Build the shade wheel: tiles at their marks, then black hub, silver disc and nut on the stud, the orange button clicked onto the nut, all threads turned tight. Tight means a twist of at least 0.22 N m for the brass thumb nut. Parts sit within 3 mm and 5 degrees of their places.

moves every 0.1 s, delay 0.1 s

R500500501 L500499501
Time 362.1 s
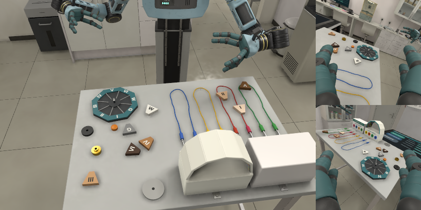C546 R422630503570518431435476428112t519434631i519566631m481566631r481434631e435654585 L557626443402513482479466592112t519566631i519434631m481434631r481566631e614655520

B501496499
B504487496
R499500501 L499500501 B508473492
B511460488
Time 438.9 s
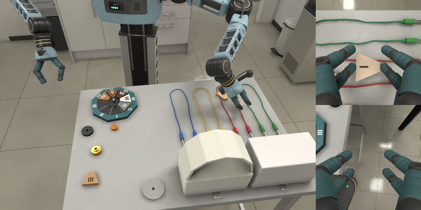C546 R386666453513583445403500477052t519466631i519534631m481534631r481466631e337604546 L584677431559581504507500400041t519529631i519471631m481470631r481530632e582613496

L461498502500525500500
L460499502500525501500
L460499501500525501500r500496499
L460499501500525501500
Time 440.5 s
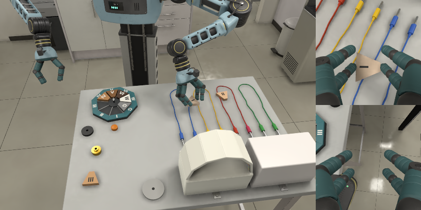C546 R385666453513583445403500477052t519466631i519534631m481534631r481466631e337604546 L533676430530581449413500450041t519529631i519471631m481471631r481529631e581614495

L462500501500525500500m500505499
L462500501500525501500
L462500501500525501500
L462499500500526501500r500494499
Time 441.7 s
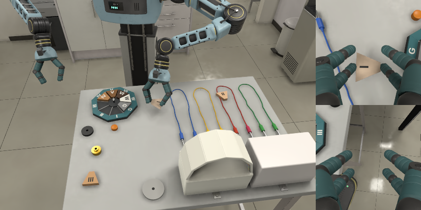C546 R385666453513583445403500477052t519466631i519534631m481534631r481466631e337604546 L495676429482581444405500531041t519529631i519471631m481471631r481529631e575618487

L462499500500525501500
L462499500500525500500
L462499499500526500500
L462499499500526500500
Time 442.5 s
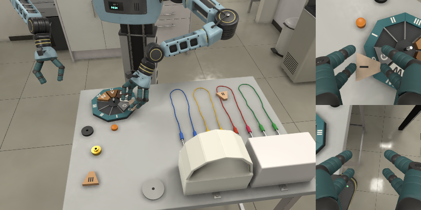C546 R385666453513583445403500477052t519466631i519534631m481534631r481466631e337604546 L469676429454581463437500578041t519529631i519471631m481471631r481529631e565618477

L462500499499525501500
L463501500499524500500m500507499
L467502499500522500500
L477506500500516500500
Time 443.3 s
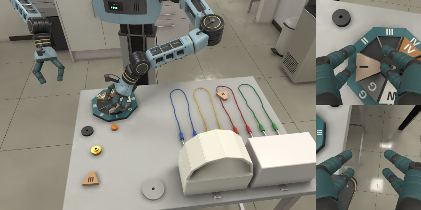C546 R385666453513583445403500477052t519466631i519534631m481534631r481466631e337604546 L451679428443581484473500596041t519529631i519471631m481471631r481529631e550618468

hold
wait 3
L502499501
hold
hold
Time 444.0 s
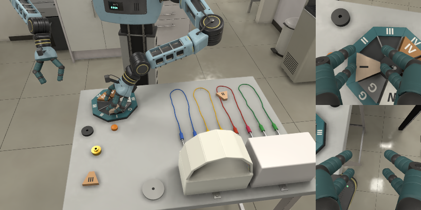C546 R385666453513583445403500477052t519466631i519534631m481534631r481466631e337604546 L451680428443581484473500596041t519529631i519471631m481471631r481529631e550618468

hold
L501503502
L501506502m500508500
L501508502
L501508501m500508499
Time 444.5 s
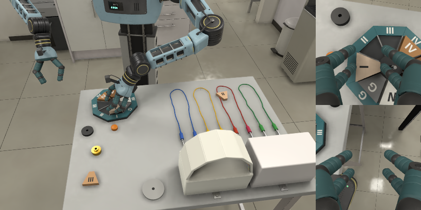C546 R385666453513583445403500477052t519466631i519534631m481534631r481466631e337604546 L451680429443581484473500596041t519529631i519471631m481471631r481529631e550619468

L501506501
L501504501
hold
Lm500507498
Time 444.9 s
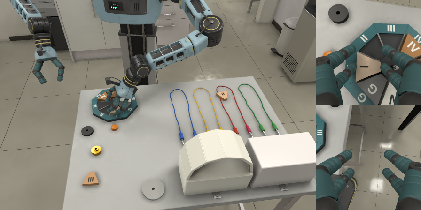C546 R385666453513583445403500477052t519466631i519534631m481534631r481466631e337604546 L451683429443581484473500596041t519529631i519471631m481471632r481529631e550620468

hold
Lr500492498
Lm500507498
hold
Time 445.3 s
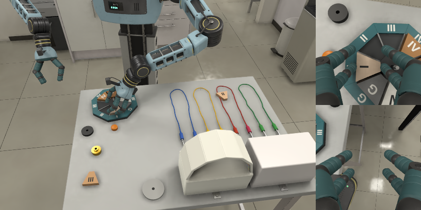C546 R385666453513583445403500477052t519466631i519534631m481534631r481466631e337604546 L451683429443581484473500596041t519529631i519471631m481471631r481529631e550620468

Lt500505500i500494500m500502498r500498499
Lm500501498r500499499
Lm500500499r500500499
hold
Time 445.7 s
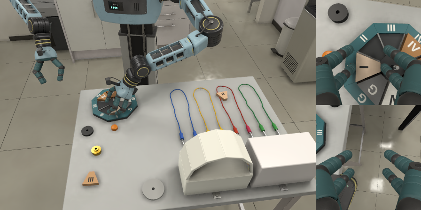C546 R385666453513583445403500477052t519466631i519534631m481534631r481466631e337604546 L451683429443581484473500596050t519533631i519467631m481470630r481530631e550620468

Lm500499500r500501500
L501498501r500501500
L501496501m500498501r500502501
L501488501m500497501r500503501
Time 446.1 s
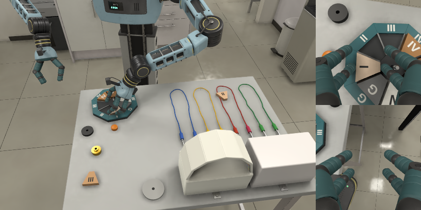C546 R385666453513583445403500477052t519466631i519534631m481534631r481466631e337604546 L451683429443581484473500596052t519534631i519466631m481469630r481531630e550620468

L502482501500499500500
L509481503500494500500r500502500
L517486505500488500500
L526492507500482500500
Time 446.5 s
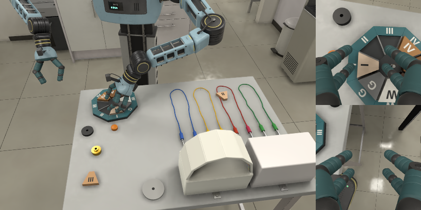C546 R385666453514583445403501477052t519466631i519534631m481534631r481466631e337604546 L452678429444581483470500595052t519534631i519466631m481467631r481534631e551618468

L532495508500478500500
L535497509500475500500
L535498509500474499500
L535499509501474499500
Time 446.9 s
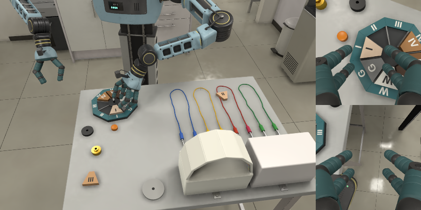C546 R385666453514583445403500477052t519466631i519534631m481534631r481466631e337604546 L462677431450581470448500586052t519534631i519466631m481466631r481534631e559617473

L535499508501474499500
L536499508501473500500
L536499508500473500500
L536499509500474500500
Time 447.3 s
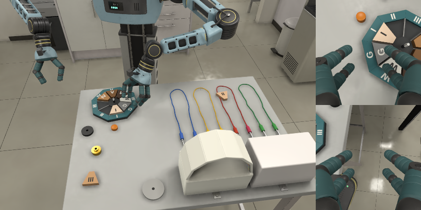C546 R385666453514583445403500477052t519466631i519534631m481534631r481466631e337604546 L473676433461582457426500567052t519534631i519466631m481466631r481534631e566618478

L535500509501474499500
L535500509501474499500
L535500508501473499500
L535500508501473499500
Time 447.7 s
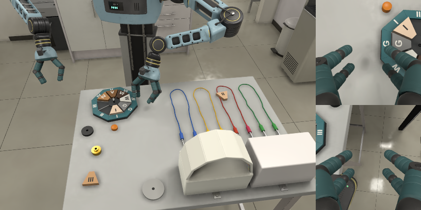C546 R385666453513583445403500477052t519466631i519534631m481534631r481466631e337604546 L485676435475582449410500544052t519534631i519466631m481466631r481534631e571618483

L535500508501474499500
L535500508501474500500
L535500508500474500500e506496507
L535499508500474499500e507497507
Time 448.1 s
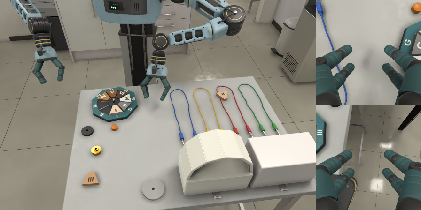C546 R385666453513583445403500477052t519466631i519534631m481534631r481466631e337604546 L497676438491583445401499516052t519534631i519466631m481466631r481534631e574618487

L535499508501473499500e506497506
L535500508501473499500e506498506
L536500507501473500500
L536500507501474500500
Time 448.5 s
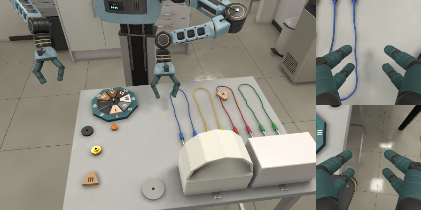C546 R385666453513583445403500477052t519466631i519534631m481534631r481466631e337604546 L508676440507583445401500487052t519534631i519466631m481466631r481534631e577617489

L535499507501474500500
L535499508501474500500
L535500508501474500500
L536500507501474499500
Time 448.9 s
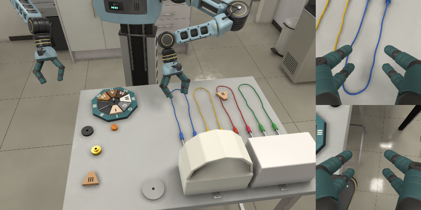C546 R385666453513583445403500477052t519466631i519534631m481534631r481466631e337604546 L520676442522584450409499459052t519534631i519466631m481466631r481534631e579616492

L535500507501473500500
L536499507501473500500
L535500507500473500500
L536499507500474500500
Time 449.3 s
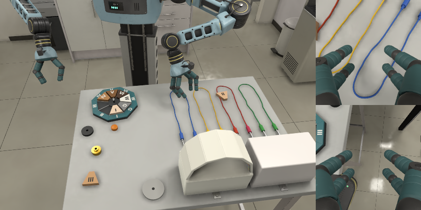C546 R385666453513583445403500477052t519466631i519534631m481534631r481466631e337604546 L531676444535584459425500434052t519534631i519466631m481466631r481534631e581615495

L535500507500474500500
L536499507501474500500
L536499507501474500500
L536499507501474500500
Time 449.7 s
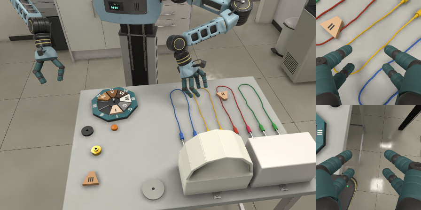C546 R385666453513583445403500477052t519466631i519534631m481534631r481466631e337604546 L543676446545585471446500416052t519534631i519466631m481466631r481534631e583613498

L536500507500474500500
L536500506500474500500
L536500507500474500500
L536500507500474501500
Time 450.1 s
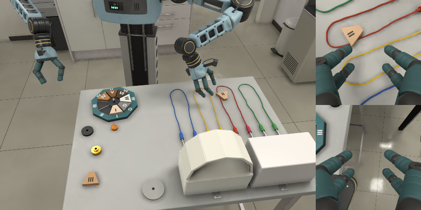C546 R385666453513583445403500477052t519466631i519534631m481534631r481466631e337604546 L554676448551585485473500404052t519534631i519466631m481466631r481534631e585611502

L536500507500473501500
L536500506500473501500
L536501506500474500500
L534503506500476500500
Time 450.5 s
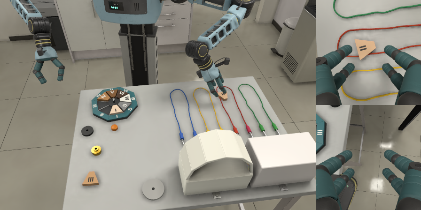C546 R385666453513583445403500477052t519466631i519534631m481534631r481466631e337604546 L566677451552586501502500400052t519534631i519466631m481466631r481534631e586609505

L530505506500479500500
L521509505500485500500
L512511503
L505510502
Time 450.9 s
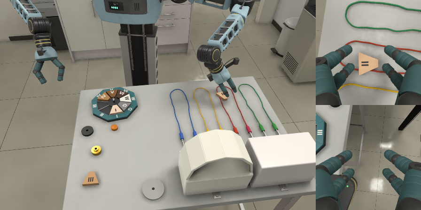C546 R386666453513583445403500477052t519466631i519534631m481534631r481466631e337604546 L575679452550586512523500403052t519534631i519466631m481466631r481534631e587608507

hold
hold
hold
hold
hold
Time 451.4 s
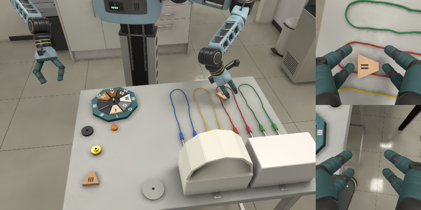C546 R385666453513583445403500477052t519466631i519534631m481534631r481466631e337604546 L575681453550586513525500403052t519534631i519466631m481466631r481534631e587609506

hold
L499499501
L498499501
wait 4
L500504500
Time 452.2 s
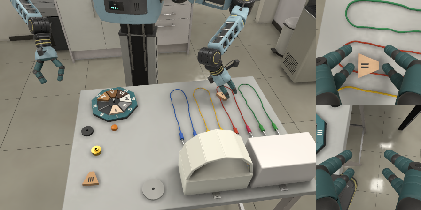C546 R385666453513583445403500477052t519466631i519534631m481534631r481466631e337604546 L575681453550586513525500403052t519534631i519466631m481466631r481534631e587609506

L500509500
L500512501
L500513501
L501511501
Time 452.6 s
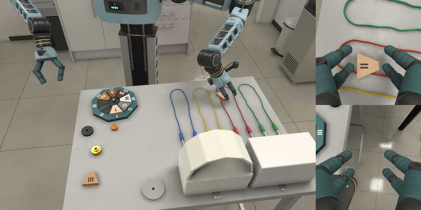C546 R385666453513583445403500477052t519466631i519534631m481534631r481466631e337604546 L575684452550586513525500403052t519534631i519466631m481466631r481534631e587610506

L500509501
L500505501
hold
hold
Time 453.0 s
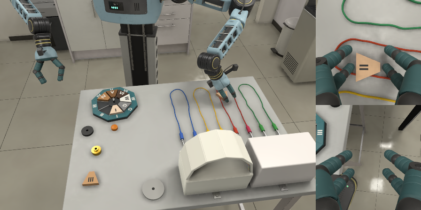C546 R385666453513583445403500477052t519466631i519534631m481534631r481466631e337604546 L575686452550586513525500403052t519534631i519466631m481466631r481534631e586611505

hold
Lt500495500i500505500m500505500r500495500
hold
Lt500499500i500501500m500501500r500499500
Lt500494499i500509498m500510498r500490498
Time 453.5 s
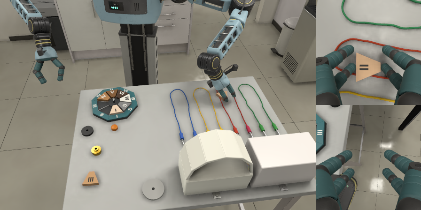C546 R385666453513583445403500477052t519466631i519534631m481534631r481466631e337604546 L575686452550586513525500403045t519530631i519469631m481470631r481531631e586611505

L500499501t500488498i500518496m500519496r500481496
L500496501t500485496i500522494m500523493r500477493
L500491501t500504501i500495501m500500501r500500501
L500486501i500488503
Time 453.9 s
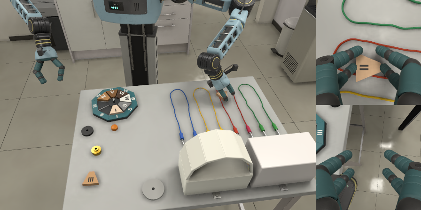C546 R385666453513583445403500477052t519466631i519534631m481534631r481466631e337604546 L575686452550586513525500403016t519518628i519486627m481472631r481529631e586611505

L500483501i500486504
L500486501t500504501m500501500
L500491501
Lr500498499
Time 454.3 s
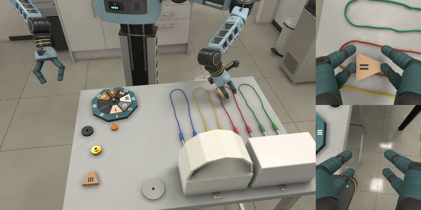C546 R385666453513583445403500477052t519466631i519534631m481534631r481466631e337604546 L575682452550586513525500403041t519529631i519472631m481470632r481530632e587609506

hold
Lm500502499r500497499
hold
L500499501
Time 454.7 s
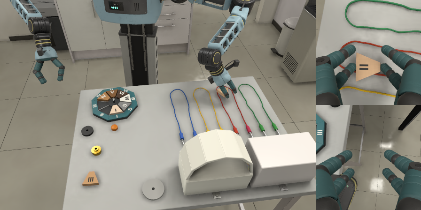C546 R385666453513583445403500477052t519466631i519534631m481534631r481466631e337604546 L575681452550586513525500403042t519529631i519471631m481470631r481530631e587609506

L499494501
L497489501500502500500m500503499
L490488500500508500500
L481489499500516500500r500497500
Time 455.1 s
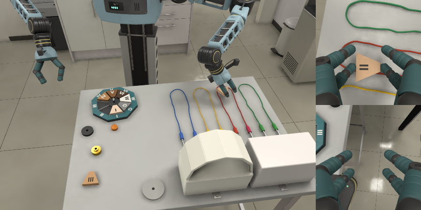C546 R386666453513583445403500477052t519466631i519534631m481534631r481466631e337604546 L575679452550586513524500403042t519529631i519471631m481470631r481530631e587609506

L474492498500521500500
L471495497500525500500m500503500
L469497497500526500500
L469498498500526500500m500504500r500496499
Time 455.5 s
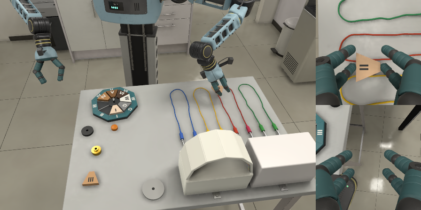C546 R385666453513583445403500477052t519466631i519534631m481534631r481466631e337604546 L567677451552586501501500400042t519529631i519471631m481470631r481530631e587609506

L469498498500526501500
L469499498500526501500
L469499498500526501500
L469500497500526500500
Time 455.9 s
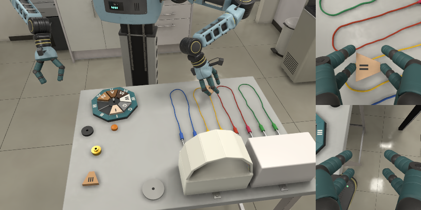C546 R385666453513583445403500477052t519466631i519534631m481534631r481466631e337604546 L557676450550586486473500404042t519529631i519471631m481470631r481529631e586610505

L469500497499526500500e498501494
L470500497499527500500m500505499
L470499497499527500500
L470499498500526500500
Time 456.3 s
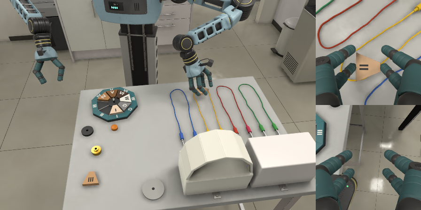C546 R385666453513583445403500477052t519466631i519534631m481534631r481466631e337604546 L547677448544585472446500416042t519529631i519471631m481470631r481529631e586611503

L469499498500526501500
L469499497500526501500
L470500497500526500500r500495500
L470500497500527500500
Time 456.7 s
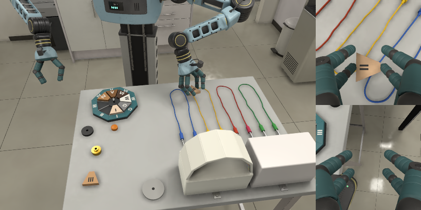C546 R385666453513583445403500477052t519466631i519534631m481534631r481466631e337604546 L537676447534586461424500435042t519529631i519471631m481471631r481530631e585612502

L471500497500527500500
L470499497500527501500r500495499
L470499497500526501500
L470499497500526501500m500505500
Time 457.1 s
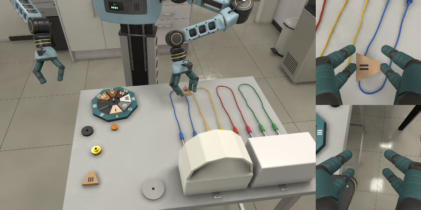C546 R385666453513583445403500477052t519466631i519534631m481534631r481466631e337604546 L527676445521586453408500460042t519529631i519471631m481471631r481529631e584613501

L470499496500526500500
L470499496499526500500
L470499496499526500500m500506499
L471500497499526501500
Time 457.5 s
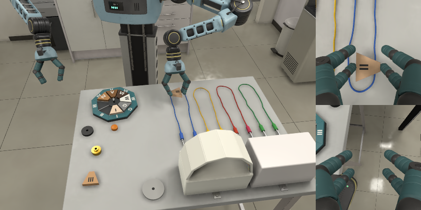C546 R385666453513583445403500477052t519466631i519534631m481534631r481466631e337604546 L517676444507586449401501487042t519529631i519471631m481470632r481529631e583614499

L471500497500527501500
L471499496500527501500
L470499496500527500500
L470499496500526500500
